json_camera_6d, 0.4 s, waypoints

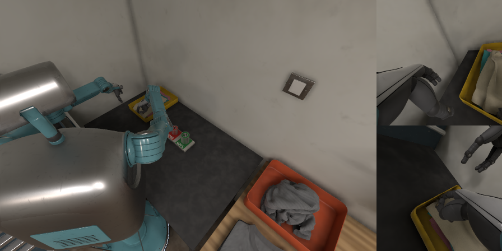R -287 -81 1217, 13 71 69, -91 -19 36, 0, tips 32 78 94, 29 110 121, 5 40 64. L -454 -195 1177, 17 57 80, 28 75 -59, 70, tips 15 -5 124, 22 -89 125, 4 -89 125. Base. Camera 903, 1 -65 -76
{"right": {"position": [-0.287, -0.081, 1.217], "rotation": [-0.389, 0.678, -0.624, -0.912, -0.190, 0.363], "gripper": 0.000, "thumb": [0.032, 0.078, 0.094], "index": [0.029, 0.110, 0.121], "middle": [0.005, 0.040, 0.064]}, "left": {"position": [-0.454, -0.195, 1.177], "rotation": [0.946, -0.323, 0.034, 0.279, 0.755, -0.594], "gripper": 0.070, "thumb": [0.015, -0.005, 0.124], "index": [0.022, -0.089, 0.125], "middle": [0.004, -0.089, 0.125]}, "base": [0.000, 0.000, 0.000]}

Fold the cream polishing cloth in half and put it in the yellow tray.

{"right": {"position": [-0.285, -0.078, 1.217], "rotation": [-0.390, 0.676, -0.625, -0.911, -0.183, 0.370], "gripper": 0.000, "thumb": [0.032, 0.078, 0.094], "index": [0.029, 0.108, 0.122], "middle": [0.005, 0.040, 0.064]}, "left": {"position": [-0.454, -0.195, 1.177], "rotation": [0.946, -0.323, 0.035, 0.279, 0.755, -0.594], "gripper": 0.070, "thumb": [0.015, -0.004, 0.124], "index": [0.022, -0.090, 0.125], "middle": [0.004, -0.090, 0.125]}, "base": [0.000, 0.000, 0.000]}
